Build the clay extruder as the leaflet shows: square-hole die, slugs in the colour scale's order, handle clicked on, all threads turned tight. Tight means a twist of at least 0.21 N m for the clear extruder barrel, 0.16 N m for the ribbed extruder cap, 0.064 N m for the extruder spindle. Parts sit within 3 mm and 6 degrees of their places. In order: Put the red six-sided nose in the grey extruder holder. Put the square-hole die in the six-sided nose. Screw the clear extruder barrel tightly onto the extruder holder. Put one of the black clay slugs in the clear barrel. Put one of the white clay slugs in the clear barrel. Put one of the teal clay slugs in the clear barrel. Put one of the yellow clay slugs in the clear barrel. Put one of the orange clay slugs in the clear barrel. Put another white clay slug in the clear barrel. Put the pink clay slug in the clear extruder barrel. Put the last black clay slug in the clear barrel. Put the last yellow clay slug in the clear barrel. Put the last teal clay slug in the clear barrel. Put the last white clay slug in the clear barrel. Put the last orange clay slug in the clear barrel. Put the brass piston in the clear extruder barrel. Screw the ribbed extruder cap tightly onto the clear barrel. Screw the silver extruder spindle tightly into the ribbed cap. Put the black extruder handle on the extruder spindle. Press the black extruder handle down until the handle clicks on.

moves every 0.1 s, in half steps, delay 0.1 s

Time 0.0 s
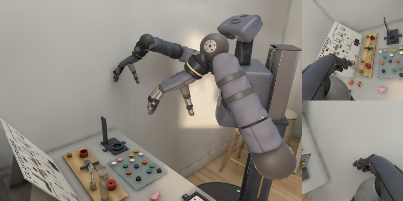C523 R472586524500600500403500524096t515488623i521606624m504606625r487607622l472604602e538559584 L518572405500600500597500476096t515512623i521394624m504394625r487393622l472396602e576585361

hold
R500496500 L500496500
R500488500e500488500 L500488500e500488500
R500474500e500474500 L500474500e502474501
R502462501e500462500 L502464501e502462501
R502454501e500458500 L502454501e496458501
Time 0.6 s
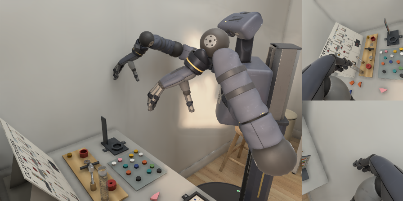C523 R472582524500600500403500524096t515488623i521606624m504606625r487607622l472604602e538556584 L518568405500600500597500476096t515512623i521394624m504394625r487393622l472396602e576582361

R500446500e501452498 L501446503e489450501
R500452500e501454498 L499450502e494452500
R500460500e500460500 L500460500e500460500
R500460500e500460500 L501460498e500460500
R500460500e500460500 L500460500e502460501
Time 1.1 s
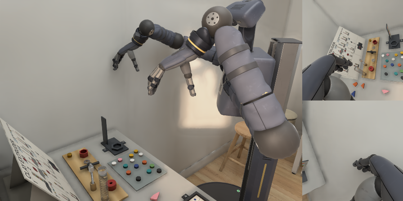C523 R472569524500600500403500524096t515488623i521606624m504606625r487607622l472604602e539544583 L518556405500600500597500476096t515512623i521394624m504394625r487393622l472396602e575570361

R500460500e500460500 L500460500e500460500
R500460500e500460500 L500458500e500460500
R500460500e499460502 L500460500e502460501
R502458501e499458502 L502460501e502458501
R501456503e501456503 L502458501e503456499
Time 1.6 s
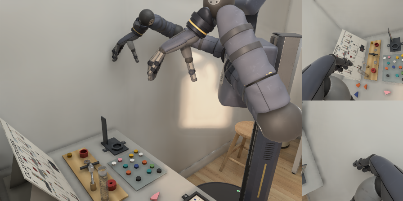C523 R472558524500600500403500524096t515488623i521606624m504606625r487607622l472604602e538533583 L518545405500600500597500476096t515512623i521394624m504394625r487393622l472396602e575559361

R499458502e500458500 L502456501e500458500
R500458500e500458500 L500458500e500458500
R500458500e500456500 L497458501e500456500
R500462500e499460502 L500462500e504460499
R500472500e499466502 L502470501e511466499
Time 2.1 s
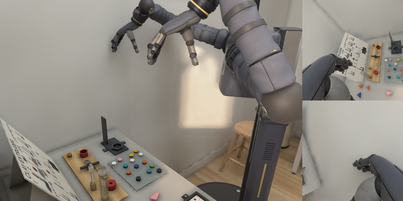C523 R472546524500600500403500524096t515488623i521606624m504606625r487607622l472604602e539521583 L518533405500600500597500476096t515512623i521394624m504394625r487393622l472396602e575547361

R502484501e499480502 L502484501e509480499
hold
hold
hold
hold
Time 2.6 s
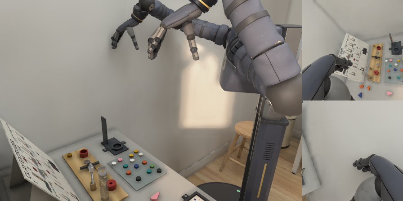C523 R472544524500600500403500524096t515488623i521606624m504606625r487607622l472604602e538517584 L518530405500600500597500476096t515512623i521394624m504394625r487393622l472396602e576543361

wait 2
R501502498498500499500 L500498500
R501510492494498498500
R502518486491496495500
R505524483487494494500
R507532477483494493500
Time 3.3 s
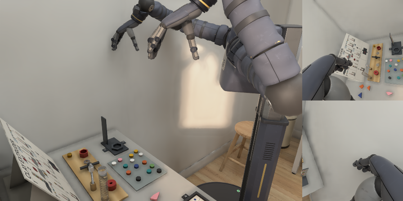C523 R472545522502600496403503523096t515488623i521606624m504606625r487607622l472604602e538519584 L518530405500600500597500476096t515512623i521394624m504394625r487393622l472396602e576543361

R512538470480494491500
R513542464476492490500
R517546459470492488500
R520548456467492485500
R526546452463492484500
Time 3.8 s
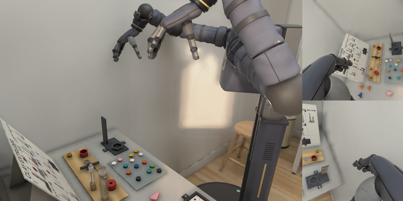C523 R476556513511597477402515514096t515488623i521606624m504606625r487607622l472604602e537529586 L518530405500600500597500476096t515512623i521394624m504394625r487393622l472396602e576543361

R531546449459494483500
R536542446454496479500
R538536445450498478500
R499500502500500500500
hold
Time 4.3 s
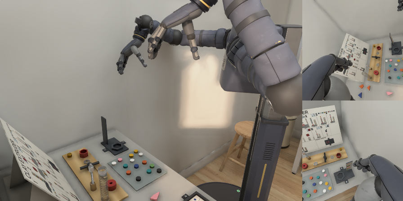C523 R481564502522586455404527505096t515488623i521606624m504606625r487607622l472604602e537540588 L519530405500600500597500476096t515512623i521394624m504394625r487393622l472396602e576543361

hold
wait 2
R500498500
Re496534486
Re494566473
Re494574465
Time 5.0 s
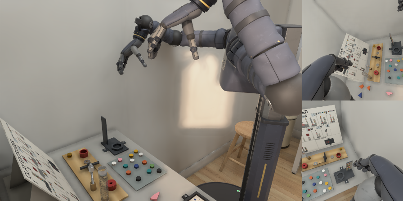C523 R481564502523586455404528505096t515488623i521606624m504606625r487607622l472604602e537543587 L518530405500600500597500476096t515512623i521394624m504394625r487393622l472396602e576543361

Re496570459
Re499568451
Re500564446
Re502558442
Re503554438
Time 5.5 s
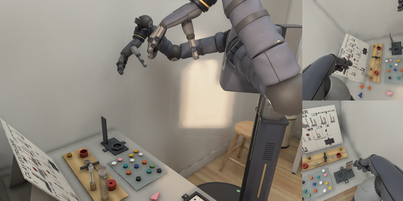C523 R481564502523586454404528505096t515488623i521606624m504606625r487607622l472604602e536562575 L518530405500600500597500476096t515512623i521394624m504394625r487393622l472396602e576543361

Re506548435
Re505532451
hold
hold
hold
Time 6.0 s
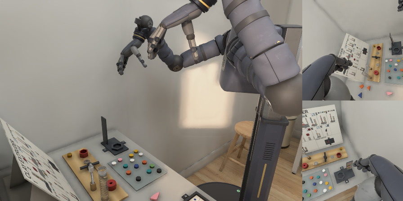C523 R482565502523586454404528505096t515488623i521606624m504606625r487607622l472604602e537572562 L518530405500600500597500476096t515512623i521394624m504394625r487393622l472396602e576543361

hold
R501502498498500499500
R502508494494498500500
R502516492490498499500
R505522491486496498500
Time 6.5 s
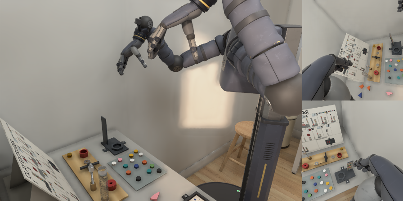C523 R482565502523585453404528504096t515488623i521606624m504606625r487607622l472604602e538573562 L518530405500600500597500476096t515512623i521394624m504394625r487393622l472396602e576543361

R508528488482496496500
R509534484478496495500
R512538483474498496500
R516540482470498495500e537552508
R519542481466498495500e545556510
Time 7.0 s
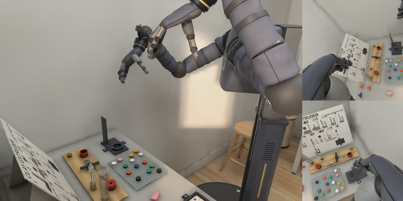C523 R484573497527575439405531495096t515488623i521606624m504606625r487607622l472604602e544583562 L518530405500600500597500476096t515512623i521394624m504394625r487393622l472396602e576543361

R523544482464500495500e553560506
R526544483460504494500e560564502
R528540486457506491500e566566502
R530538491455508490500e575564501
R531538495453512489500e586562500
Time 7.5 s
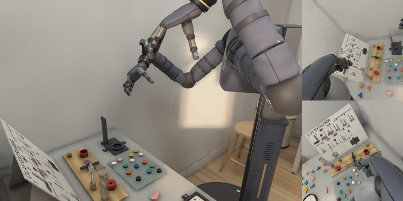C523 R490583491530547417407533485096t515488623i521606624m504606625r487607622l472604602e558600564 L518530405500600500597500476096t515512623i521394624m504394625r487393622l472396602e576543361

R533538502451516489500e595558499
R537536510451520489500e602556497
R538534520452524487500e608548497
R538532527452528485500e613540496
R537534535453530483500e617530495
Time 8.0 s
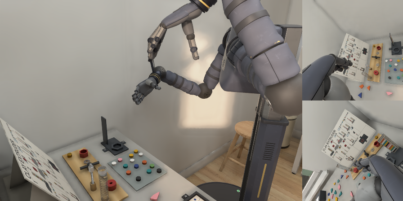C523 R499591492517503402408536485096t515488623i521606624m504606625r487607622l472604602e584615563 L518530405500600500597500476096t515512623i521394624m504394625r487393622l472396602e576543361

R539536544455534482500e620520492
R542540553459536478500e624510493
R544542560461538477500e624502493
R546546565463542478500e622492493
R552548569467542477500e619482494
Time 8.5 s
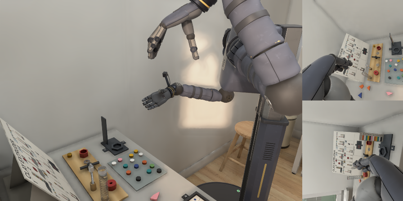C523 R508600505482464408413549498096t515488623i521606624m504606625r487607622l472604602e617620562 L518530405500600500597500476096t515512623i521394624m504394625r487393622l472396602e576543361

R557550573471542474500e615474495
R559552573475542473500e609466495
R562552574477542472500e602458495
R567552572479540472500e595452497
R571550569483540474500e587450496
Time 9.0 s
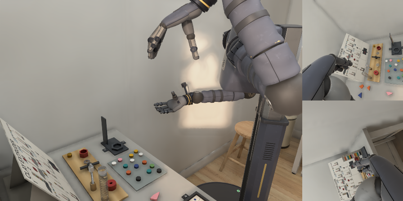C523 R522613526440453435430570515096t515488623i521606624m504606625r487607622l472604602e648612561 L518530405500600500597500476096t515512623i521394624m504394625r487393622l472396602e576543361

R572548565488538473500e579448496
R573544561488534473500
R572540557489532474500
R570536550493530475500
R566530544495526477500e547452498
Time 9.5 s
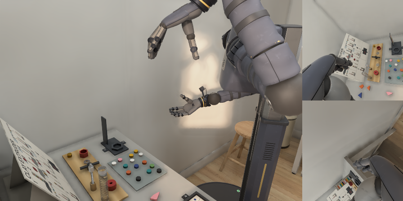C523 R541627545412467466457587525096t515488623i521606624m504606625r487607622l472604602e669597561 L519530405500600500597500476096t515512623i521394624m504394625r487393622l472396602e576543361

R561526538496522480500e539456489
R555522532497520482500e532460493
R547518525499516485500
R537514522497514489500
R530510518499510491500
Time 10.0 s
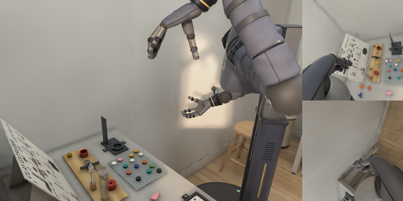C523 R557634556402483486480594529096t515488623i521606624m504606625r487607622l472604602e679585561 L519530405500600500597500476096t515512623i521394624m504394625r487393622l472396602e576543361

R522506511500508494500
R510502503499504496500
hold
R500500500
hold
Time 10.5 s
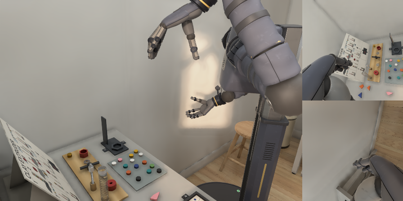C523 R561636558401489492487595529096t515488623i521606624m504606625r487607622l472604602e681582562 L519530405500600500597500476096t515512623i521394624m504394625r487393622l472396602e576543361

hold
R500500500
hold
L500502500501498498500
L498504499503498499500
L496506499504496499500
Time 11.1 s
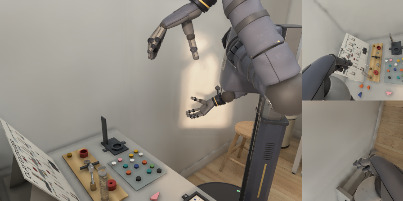C523 R561636558401489492487595529096t515488623i521606624m504606625r487607622l472604602e681582562 L518530405501600500597499477096t515512623i521394624m504394625r487393622l472396602e576543361

L497508497505494497500e500512500
L497510497506494495500
L497512497508492496500
L495516496510490495500e504514501
L495518496510490495500e499520502
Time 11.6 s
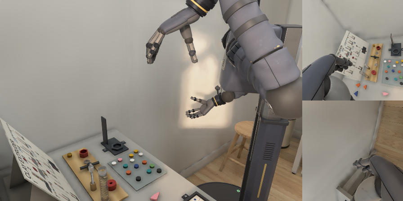C523 R561636558401489492487595529096t515488623i521606624m504606625r487607622l472604602e681582562 L518533404504600507598498483096t515512623i521394624m504394625r487393622l472396602e577545361

L492518498511490493500e502516501
L492522499513490492500e501516503
L492524499513488492500e501520503
L490526499513486492500e501524503
L489528503516486490500e499526504
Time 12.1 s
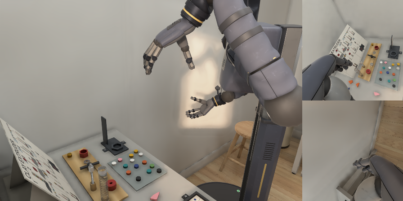C523 R561636558401489492487595529096t515488623i521606624m504606625r487607622l472604602e681582562 L516539404509598519599492492096t515512623i521394624m504394625r487393622l472396602e577550361

L486530504518488491500e494528506
L486532506518488489500e494530506
L484534510519486487500e491530508
L483536515519486487500e491532510
L481538519519488487500e488534511
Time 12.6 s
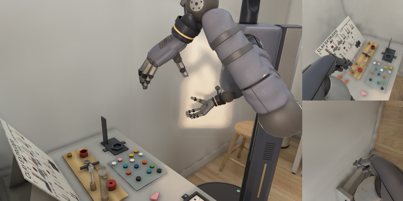C523 R561636558401489492487595529096t515488623i521606624m504606625r487607622l472604602e681582562 L512548407516592536598482503096t515512623i521394624m504394625r487393622l472396602e576557363

L480540523519488485500e483534514
L478540529517488485500e479534514
L476538534517490485500e476536516
L477538541518492483500e471534518
L475536547518492483500e469534519
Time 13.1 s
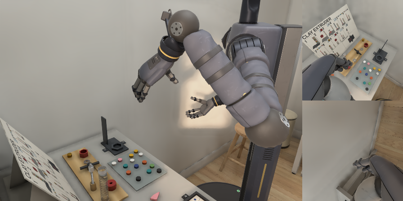C523 R561636558401489492487595529096t515488623i521606624m504606625r487607622l472604602e681582562 L507558415524581554594467508096t515512623i521394624m504394625r487393622l472396602e571566367

L475536553518492483500e466532523
L475534559516494482500e463532524
L477532566514496483500e457528528
L477530572512498483500e452526531
L480526577510500482500e450520530
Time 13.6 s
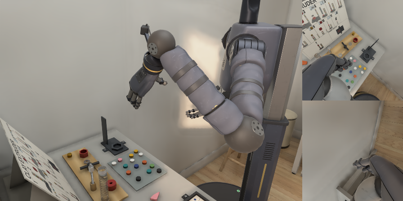C523 R561636558401489492487595529096t515488623i521606624m504606625r487607622l472604602e681582562 L500567431534567566586450506096t515512623i521394624m504394625r487393622l472396602e561574373

L481522580507500483500e448514532
L484520583505500485500e447512536
L489518589503502484500
L492516590499504485500
L495512589496504486500e442494538
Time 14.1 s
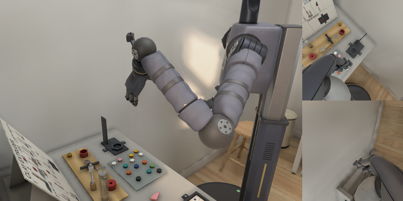C523 R561636558401489492487595529096t515488623i521606624m504606625r487607622l472604602e681582562 L496572454545558568577437502096t515512623i521394624m504394625r487393622l472396602e547578382

L499510588493504487500e442488536
L503512585491502489500e444482537
L506512582488502492500e446478537
L509510576487502494500e448472538
L511512573485502495500e449468536
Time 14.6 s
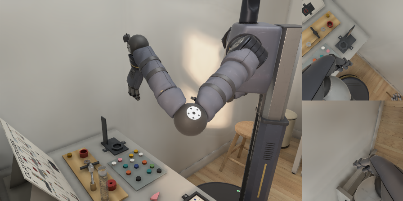C523 R561636558401489492487595529096t515488623i521606624m504606625r487607622l472604602e681582562 L497575477553558562571429506096t515512623i521394624m504394625r487393622l472396602e531574393

L510514566482500498500e451462537
L511514558479500500500e453454535
L511516550479500502500e457452535
L509518543477498505500e462452534
L506518535477496507500e466450533
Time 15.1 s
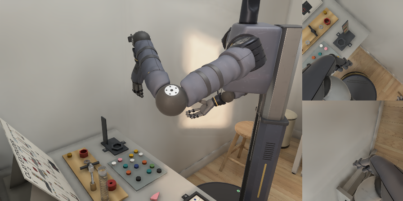C523 R561636558401489492487595529096t515488623i521606624m504606625r487607622l472604602e681582562 L500580493554568550570431519096t515512623i521394624m504394625r487393622l472396602e517563403

L504518527477494507500e470444528
L500518519476492509500e473446531
L496518511475492511500e477442526
L492518504475492513500e481444527
L488516498476490516500e485442522
